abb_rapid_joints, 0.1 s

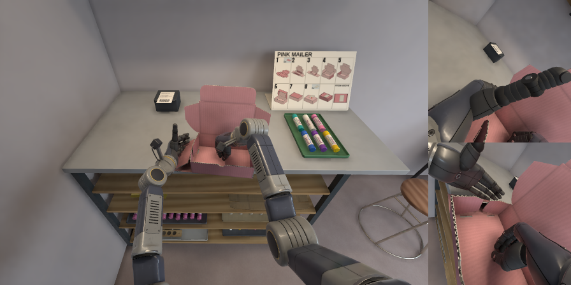R joints -10 49 -2 58 17 -72 -24, 652 -35 867, 1 1 -100, 81 59 1, 6, tips 20 38 124, 21 59 125, 4 59 125, -13 60 122, -27 62 110. L joints -31 26 40 77 38 -32 40, 675 83 926, 56 -82 -12, -79 -57 19, 90, tips 122 -1 32, 21 -106 124, 4 -106 125, -12 -104 123, -31 -104 103. Torso joints 559. Base. Head 0 42. Camera 115 1 1427, 74 0 -67, 0 -100 0
T_ROB_R: MoveAbsJ [-9.7,48.9,-2.4,58.0,17.2,-72.0,-24.4], vmax, fine, tool0;
T_ROB_R: g_MoveTo 5.6;
T_ROB_R: Set_thumb [19.7,38.1,123.5];
T_ROB_R: Set_index [21.2,58.7,124.9];
T_ROB_R: Set_middle [3.8,58.7,125.0];
T_ROB_R: Set_ring [-12.6,60.1,121.8];
T_ROB_R: Set_little [-27.1,62.2,109.6];
T_ROB_L: MoveAbsJ [-31.3,25.6,40.2,77.2,37.7,-32.4,39.7], vmax, fine, tool0;
T_ROB_L: g_MoveTo 90.0;
T_ROB_L: Set_thumb [122.1,-1.0,31.7];
T_ROB_L: Set_index [20.6,-105.9,124.1];
T_ROB_L: Set_middle [4.0,-106.1,125.2];
T_ROB_L: Set_ring [-12.5,-104.5,122.6];
T_ROB_L: Set_little [-30.7,-103.7,102.6];
Set_torso [559.1];
Set_base [0.0,0.0,0.0];
Set_head [0.1,42.1];

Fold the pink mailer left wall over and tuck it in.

T_ROB_R: MoveAbsJ [-9.7,48.5,-2.5,57.0,17.0,-71.5,-24.7], vmax, fine, tool0;
T_ROB_R: g_MoveTo 14.9;
T_ROB_R: Set_thumb [11.7,32.1,124.5];
T_ROB_R: Set_index [21.9,64.0,126.9];
T_ROB_R: Set_middle [4.8,60.7,126.0];
T_ROB_R: Set_ring [-12.6,60.2,121.8];
T_ROB_L: MoveAbsJ [-31.3,25.8,40.2,76.6,38.0,-32.8,39.8], vmax, fine, tool0;
T_ROB_L: g_MoveTo 90.5;
T_ROB_L: Set_thumb [122.3,-0.8,31.9];
T_ROB_L: Set_index [20.5,-106.0,124.2];
T_ROB_L: Set_middle [3.4,-106.6,125.9];
T_ROB_L: Set_ring [-12.5,-105.8,122.2];
T_ROB_L: Set_little [-33.7,-97.7,105.6];
Set_base [0.0,-0.1,0.0];
Set_head [0.2,42.2];
